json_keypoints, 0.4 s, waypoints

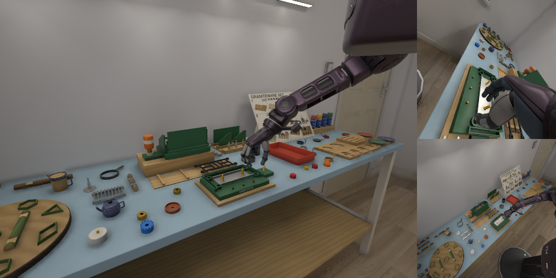R 332 -330 84, 0 -1 -100, 74 68 -1, 32, tips 13 17 104, 20 62 105, 5 62 105, -9 34 55, -18 33 50. Base. Camera 110 265 355, 55 -79 -29, -82 -57 -1
{"arm": {"points": [332.4, -328.7, 204.4, 312.9, -347.5, 84.6, 351.2, -312.4, 84.2], "thumb": [12.9, 17.1, 104.2], "index": [19.9, 61.5, 105.0], "middle": [5.2, 61.8, 104.9], "ring": [-8.6, 33.8, 55.2], "little": [-17.9, 32.8, 50.0]}, "base": [0.0, 0.0, 0.000]}

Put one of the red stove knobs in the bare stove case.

{"arm": {"points": [312.3, -338.6, 214.1, 301.2, -362.3, 94.1, 323.5, -314.7, 94.2], "thumb": [13.1, 16.5, 104.2], "index": [19.9, 61.7, 105.0], "middle": [4.4, 62.5, 105.2], "ring": [-8.7, 33.8, 55.3], "little": [-17.3, 32.9, 50.1]}, "base": [-0.7, -1.1, 0.000]}
